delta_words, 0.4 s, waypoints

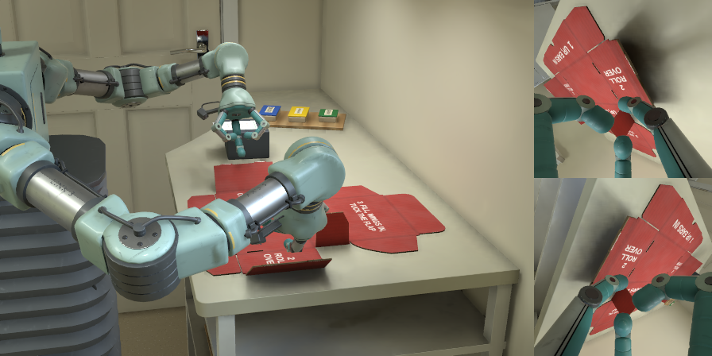R 37 554 1115, -13 79 60, -16 -61 77, 11, tips 0 -2 148, 17 10 108, -16 9 108. L -61 555 1590, 12 79 -61, -16 62 77, 11, tips 0 2 148, 17 -9 108, -17 -10 108. Base. Camera 641, 0 37 93, 100 0 0

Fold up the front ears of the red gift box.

R left 90 near 7 tipaway 0 close 1t500502499i500500500m500500500 L left 85 up 1 near 30 tipaway 0 close 1t500499499i500500500m500500500 B500500500
